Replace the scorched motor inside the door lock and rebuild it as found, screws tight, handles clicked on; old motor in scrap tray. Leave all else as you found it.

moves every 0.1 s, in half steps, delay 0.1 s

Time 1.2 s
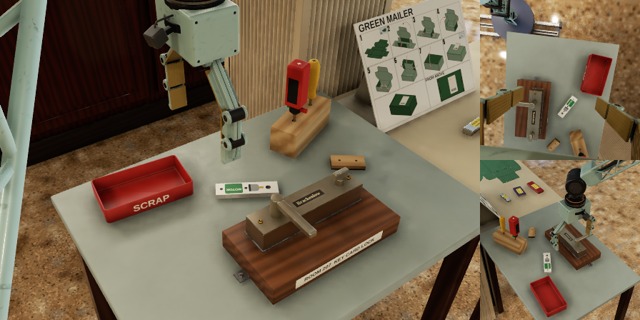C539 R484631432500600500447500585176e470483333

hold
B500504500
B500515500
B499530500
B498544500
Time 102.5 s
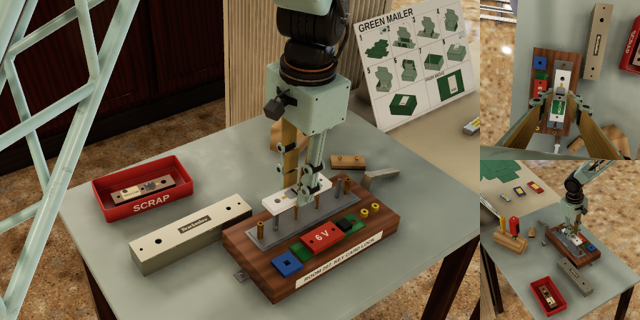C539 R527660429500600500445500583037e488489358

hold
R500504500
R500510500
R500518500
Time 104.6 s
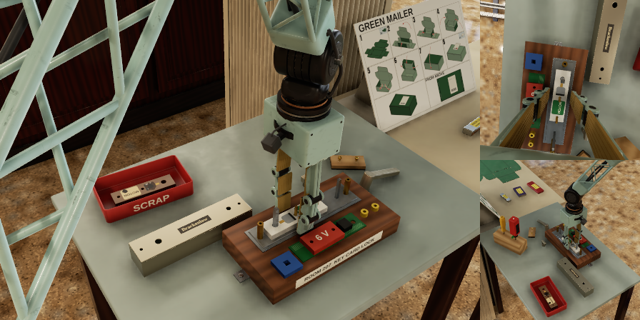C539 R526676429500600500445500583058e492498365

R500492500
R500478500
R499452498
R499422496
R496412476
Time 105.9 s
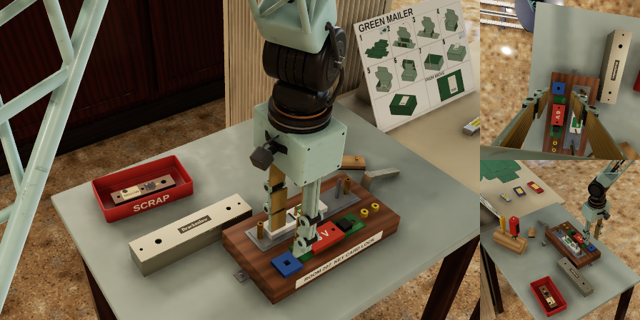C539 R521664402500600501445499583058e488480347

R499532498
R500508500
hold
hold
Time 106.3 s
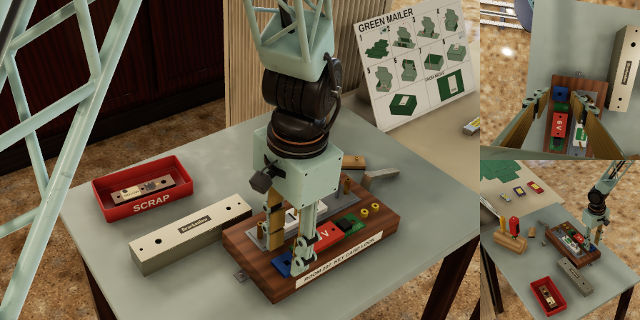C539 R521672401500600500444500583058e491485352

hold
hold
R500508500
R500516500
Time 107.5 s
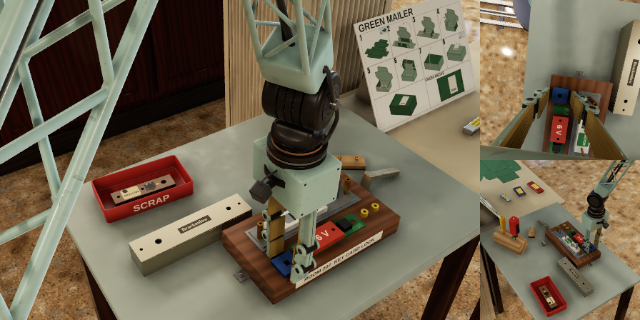C539 R521677401500600500445500583058e493488355

R500500500500500500480
hold
hold
hold
hold
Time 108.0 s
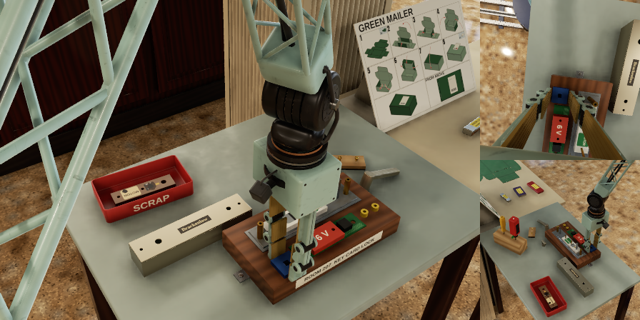C539 R521677401500600500445500583042e493488354

hold
R500496500
R500488500
R498466501
R498438501
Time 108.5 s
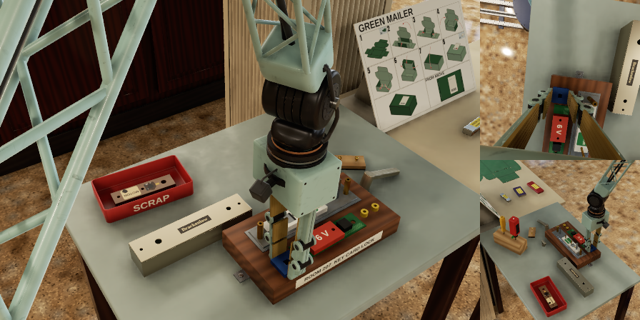C539 R521676401500600500445500583041e492488354

R497418509
R496418527
R491436552
R485462575
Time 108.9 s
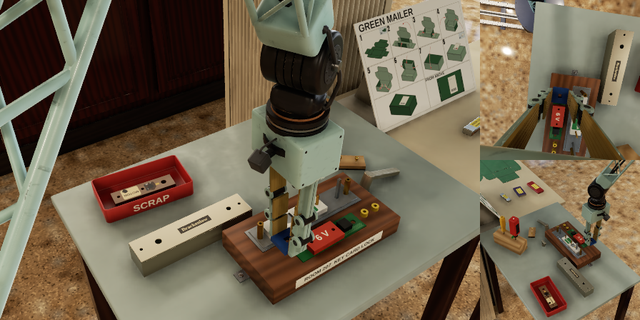C539 R520661404500600501445500583041e486479346

R484494583
R485516578
R491522554
R495518525
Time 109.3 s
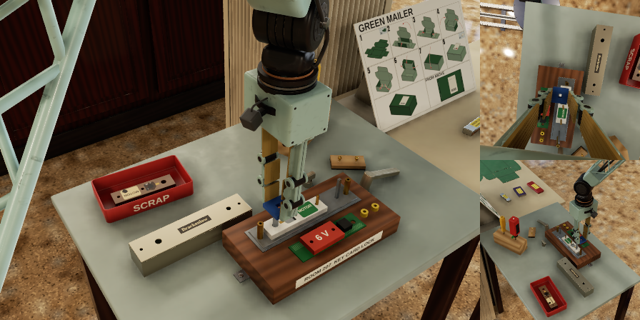C539 R517658419500600498445502583041e483483353

R499510506
hold
hold
hold
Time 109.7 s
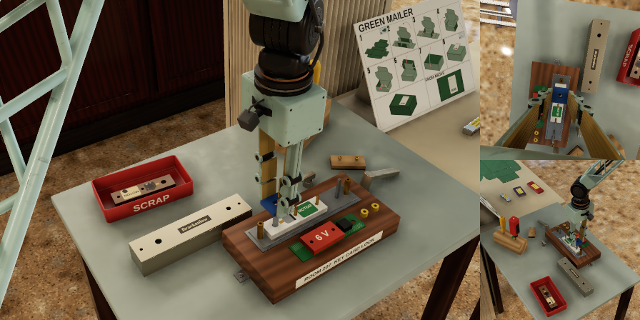C539 R517660422500600500444500583041e483484355

R500502500
R500506500
R500510500
R502518499
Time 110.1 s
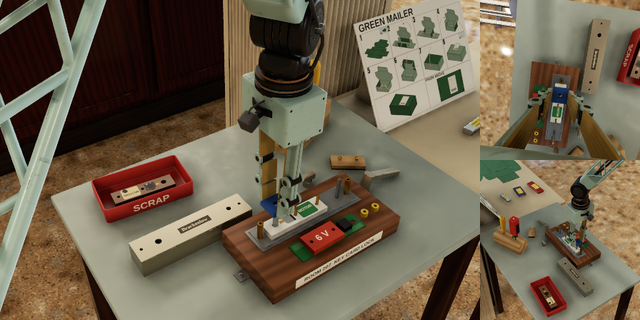C539 R517661422500600500444500583041e483485356

R502536499
R500550500
R500552500
R500542500
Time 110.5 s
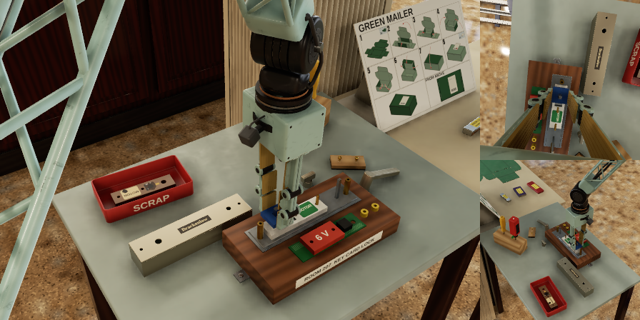C539 R517669422500600500445500583041e485489359

R500524500
hold
hold
R500502500500500500517
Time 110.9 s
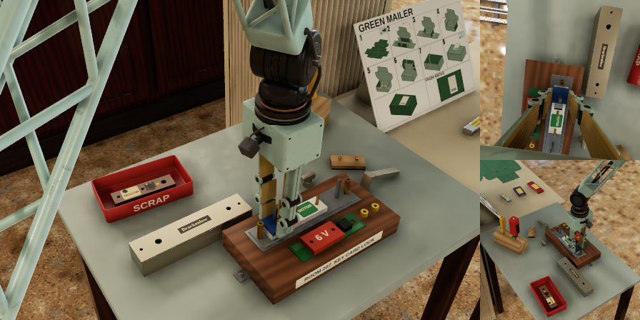C539 R517673422500600500444500583041e487492362

hold
hold
hold
hold
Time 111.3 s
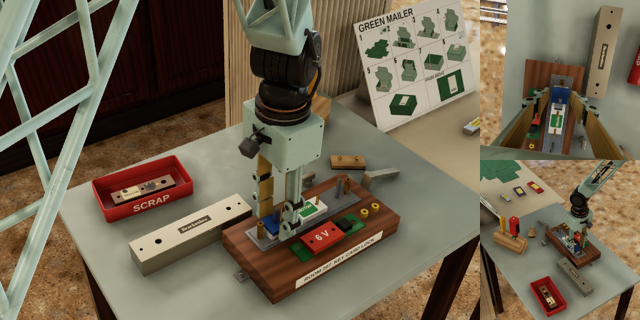C539 R517673422500600500444500583059e487492362

hold
R501486502
R504460502
R523440506
R551436514
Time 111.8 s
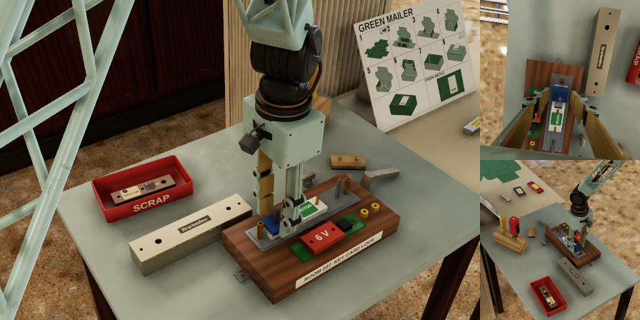C539 R517670423500600500444500583058e486490360

R576454523
R591478528
R601496531
R603504532
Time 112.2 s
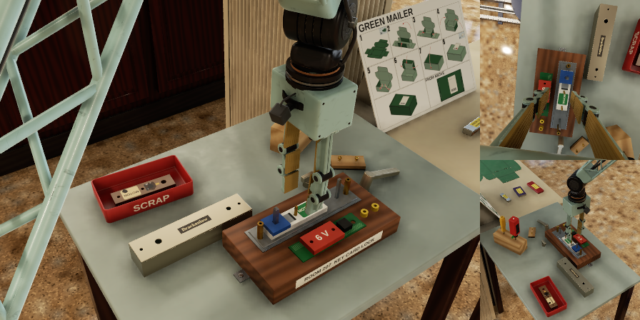C539 R531659427500600500444500583058e491489357

R602502530
R602502530
R599512529
R594530528
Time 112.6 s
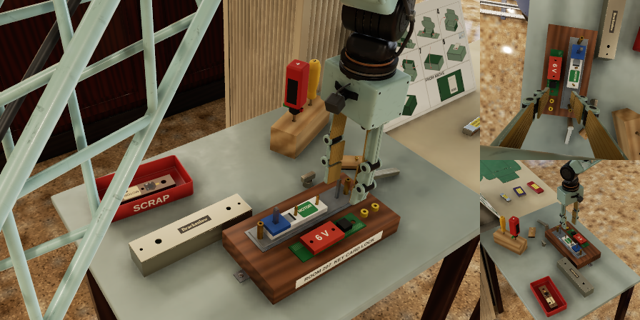C539 R553660433498600499444500583058e503499360

R572550521
R542564513
R518554505504498495500
R507530503
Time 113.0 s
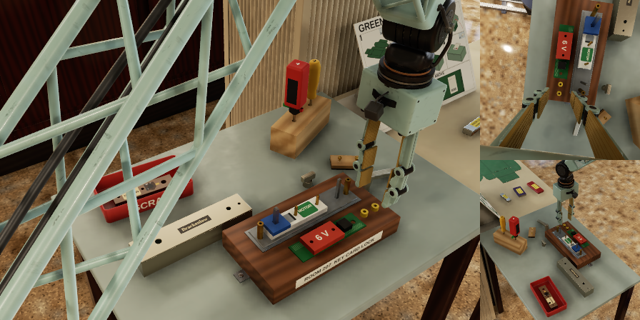C539 R568669438498600499444500583058e514511364

hold
hold
R500502500
hold
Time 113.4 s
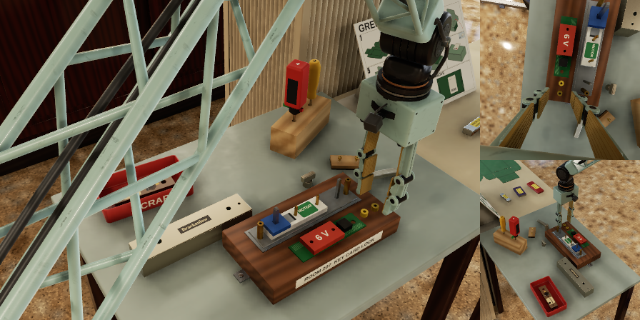C539 R569672438500600500444500583058e514513365

hold
R500508500500500500471
R500516500
R500524500
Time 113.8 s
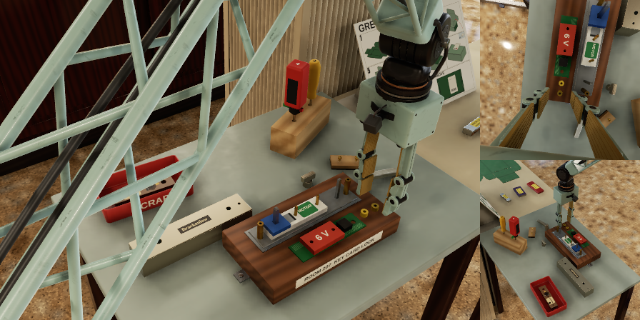C539 R569673438500600500444500583058e514513365

R500526500
R500516500
hold
hold
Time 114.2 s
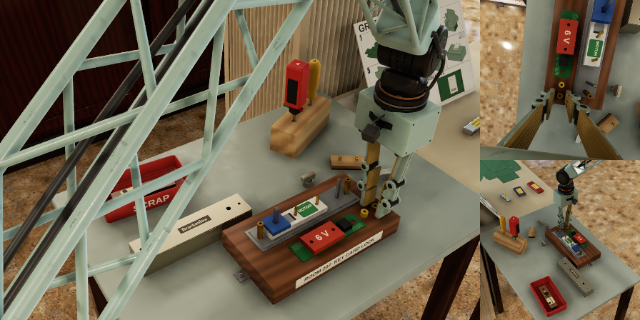C539 R569678438500600500444500583029e515516366

R500500500
R500502500
hold
hold
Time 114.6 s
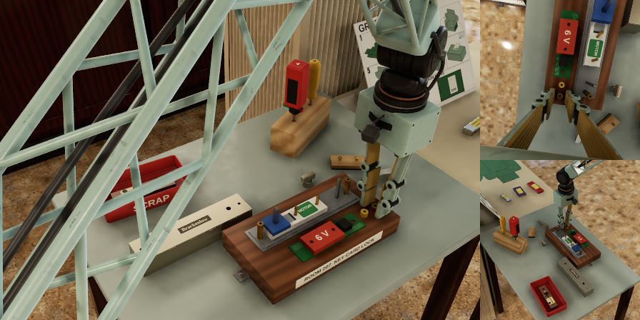C539 R569678438500600500444500583029e515515366

R500500500500502500482
hold
R500500500500500500500
hold
hold
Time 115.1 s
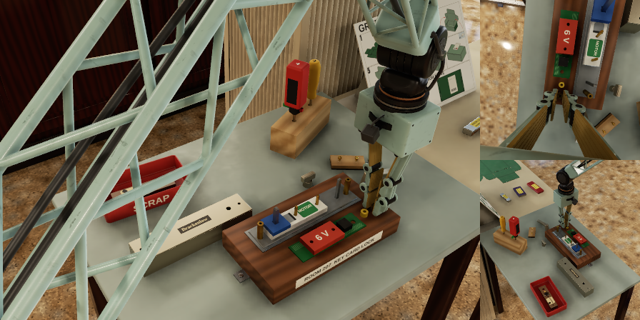C539 R569678438500600500444500583014e515515366

hold
R500494500500500500496
R500482500
R496458501
R490428500
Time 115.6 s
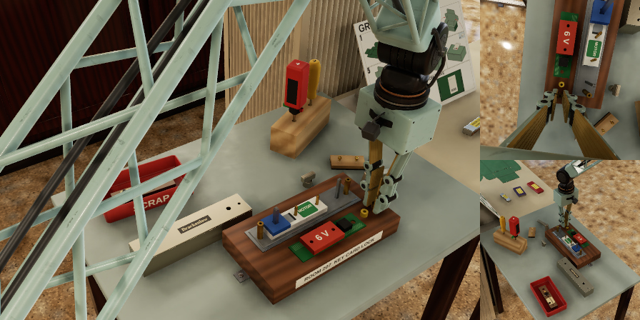C539 R569675438500600500444500583014e515514366

R467418498
R436434498
R408464499
R397488497
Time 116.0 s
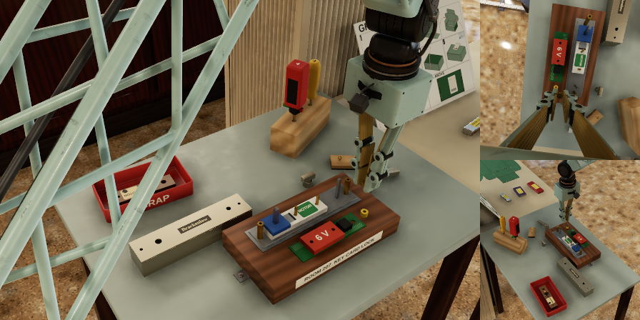C539 R559661438501600502444499583014e507503361

R402510498
R418532497
R447538500
R476526500
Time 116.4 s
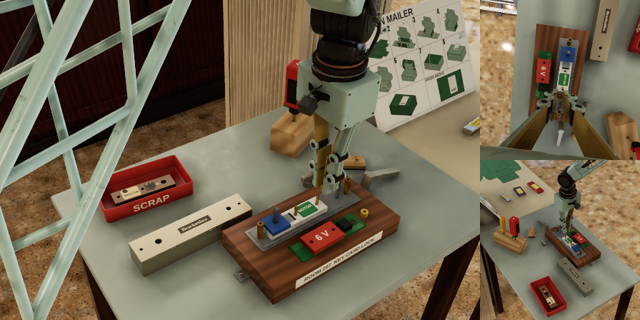C539 R540664437501600500444501583014e496497362

R497510499
R502502499
hold
hold
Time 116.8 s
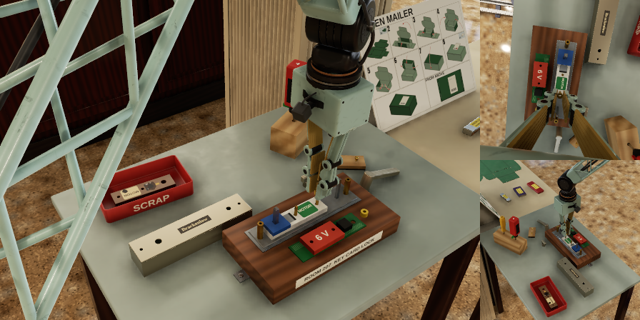C539 R539666437500600500444500583014e496499364

hold
R500502500
R502506499
R502512499
R500518500
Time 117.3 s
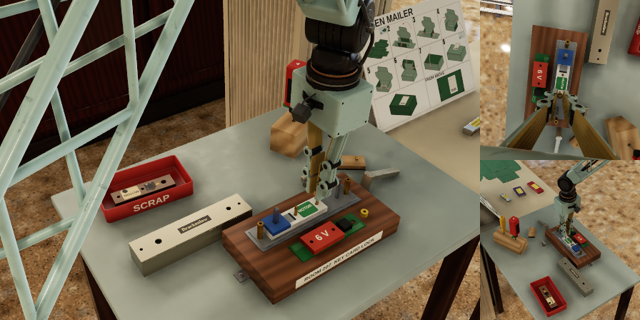C539 R539667437500600500444500583014e496499364

R500530500
R500538500
R500528500
hold
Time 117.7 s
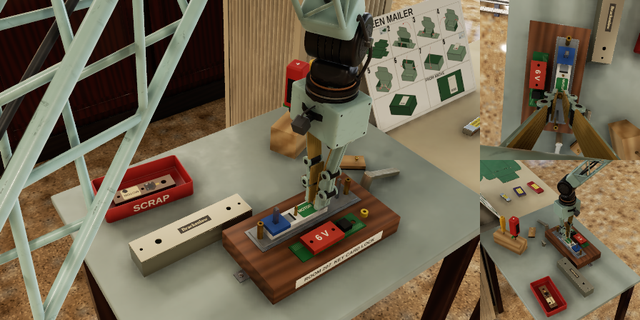C539 R539673437500600500444500583014e498502367

hold
R500500500500500500516
hold
hold
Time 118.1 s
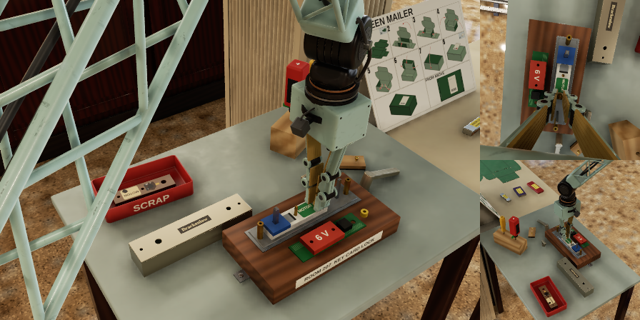C539 R539673437500600500444500583014e498503367

hold
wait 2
R500496500
R500490500
R507466500
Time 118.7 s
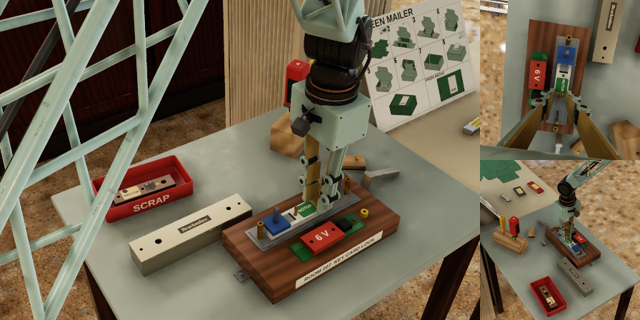C539 R539673437500600500444500583030e498503367

R519436499
R543428495
R570448489
R590490487
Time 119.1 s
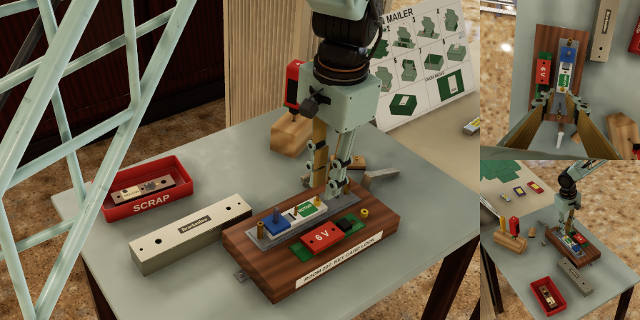C539 R543662437501600501444500583030e497498362

R592526486
R571554491
R540568495
R515554497
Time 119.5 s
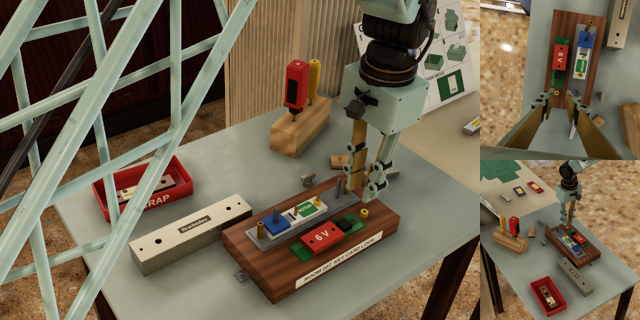C539 R560665434499600500444499583030e508504361

R504530499
R499510498
hold
hold
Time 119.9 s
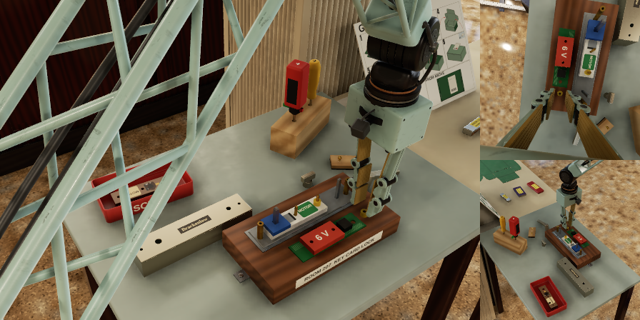C539 R562672434500600500444500583030e511508363

hold
R500508500
R500516500
R498524501
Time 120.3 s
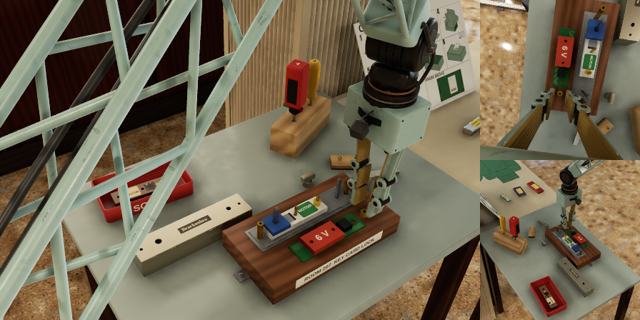C539 R562673434500600500444500583030e511508363

R498526501
R500516500
hold
hold
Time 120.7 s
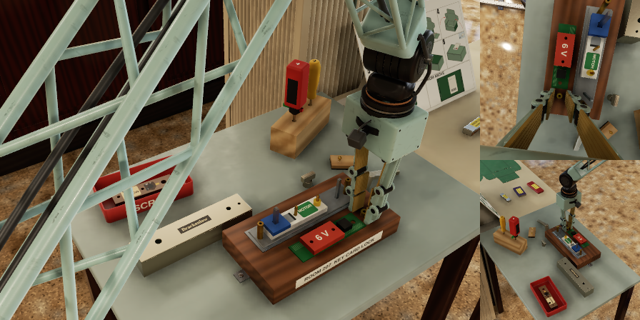C539 R562678434500600500444500583030e512511365

R500502500
R500502500
hold
R500500500500500500481
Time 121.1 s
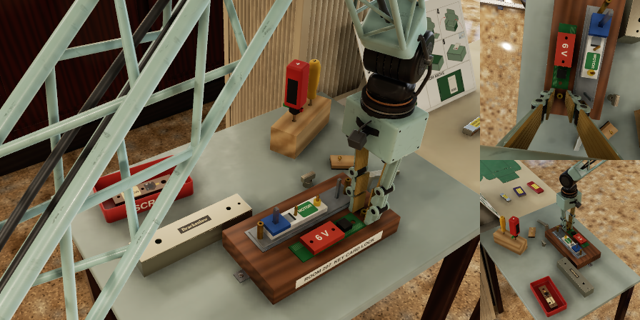C539 R562678434500600500444500583030e512511365

R500500500
hold
hold
hold
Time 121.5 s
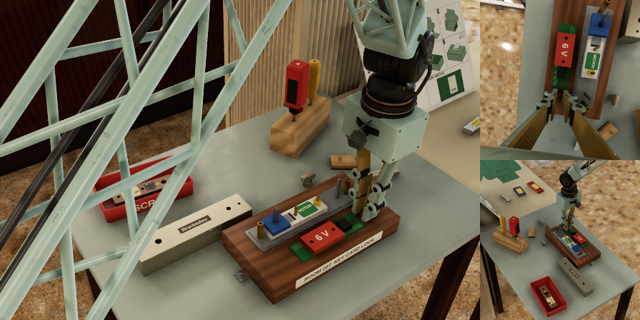C539 R562678434500600500444500583014e512511365

hold
R500490500500500500496
R500472500
R490448500
R473428496
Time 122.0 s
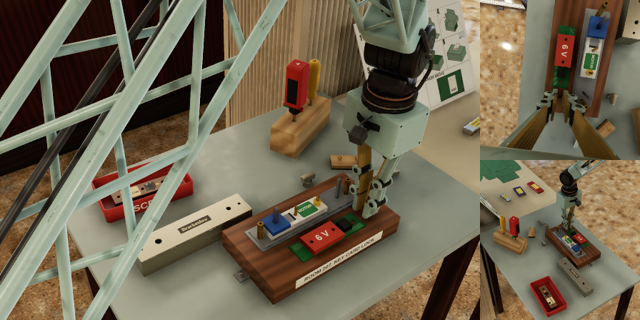C539 R562674434500600500444500583014e511510364

R447434493
R420458492
R400484488
R392496486
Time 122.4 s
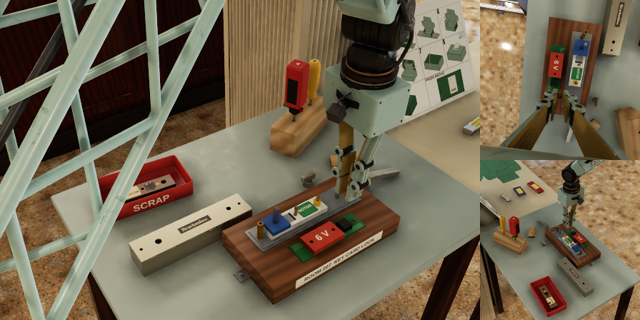C539 R549663432501600501444500583014e503498359

R400504488
R414518491
R438522491
R471518496
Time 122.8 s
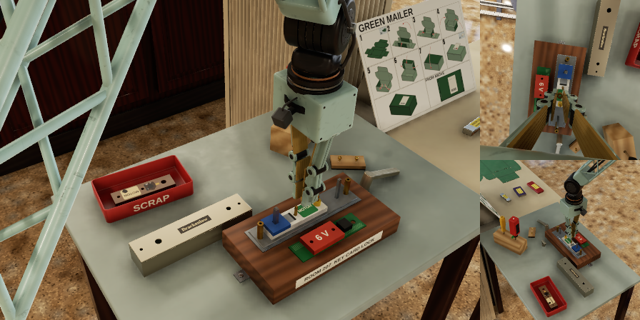C539 R529664430502600501444500583014e491492360

R494510499
hold
hold
R500500500
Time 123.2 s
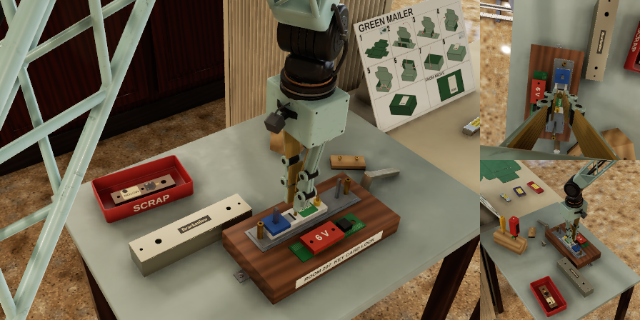C539 R527666429500600500444500583014e490493361

hold
R500502500
R500504500
R500508500
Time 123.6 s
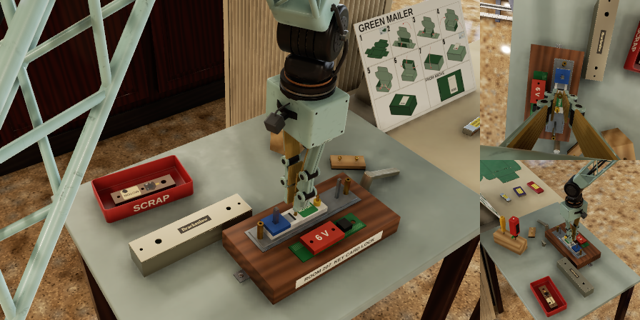C539 R527666429500600500444500583014e490493361

R500514500
R500524500
R500534500
R500532500
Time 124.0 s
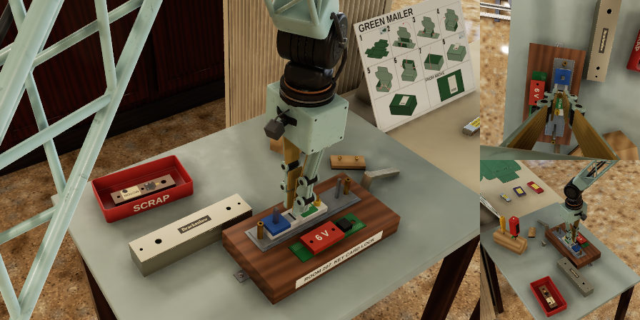C539 R527670429500600500444500583014e491494363

R500518500
hold
hold
R500502500500500500516
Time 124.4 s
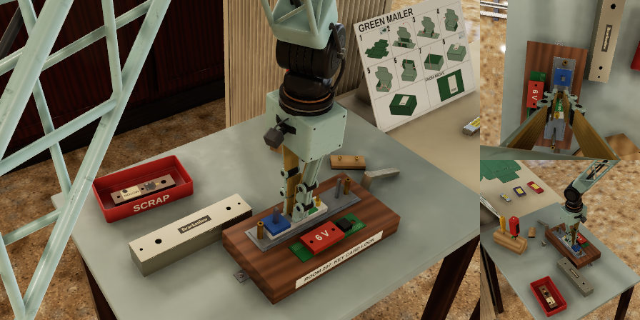C539 R527673429500600500444500583014e492497364

hold
hold
hold
hold
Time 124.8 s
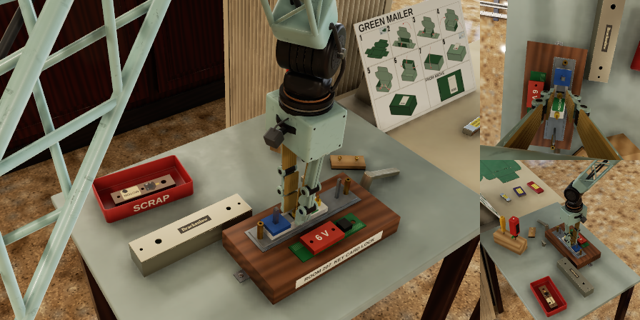C539 R527673429500600500444500583030e492497364

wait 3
R500490500500500500508
R503476501
R515454497
R533442492
R559454487
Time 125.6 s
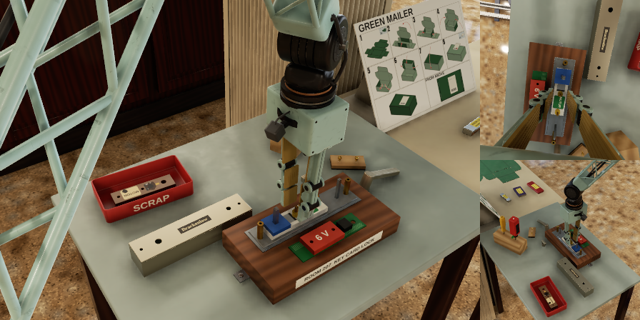C539 R528669429500600500444500583038e491494362

R576478485
R585510483
R578526483
R555542489
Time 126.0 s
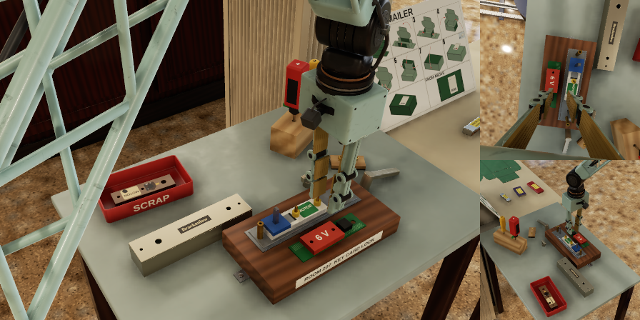C539 R543663426499600500444500583038e498493357

R530548494
R511534498
hold
R499500498
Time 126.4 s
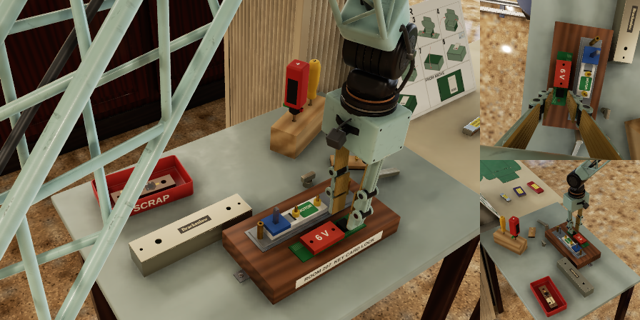C539 R551671425499600500444499583038e505500359

hold
hold
hold
R501510502
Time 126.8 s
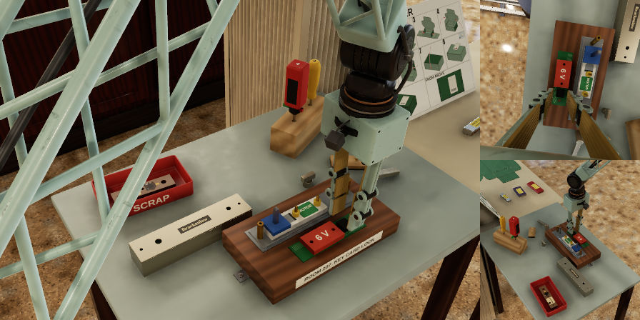C539 R551671424500600500444500583038e505499359

R499520503
R499528503
R501528502500498500500
R501518502
